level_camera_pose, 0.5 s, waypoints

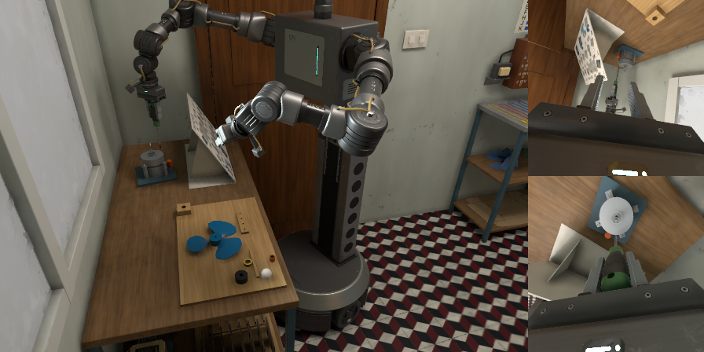R -449 580 1445, 0 100 0, -86 0 51, 33. L -126 515 1069, -45 62 64, -82 0 -57, 40. Base. Camera 842, -1 52 86, 100 2 0
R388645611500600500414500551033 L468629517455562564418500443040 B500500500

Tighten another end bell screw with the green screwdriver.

R385649616500600500417500444020 L468629517455562565418500443040
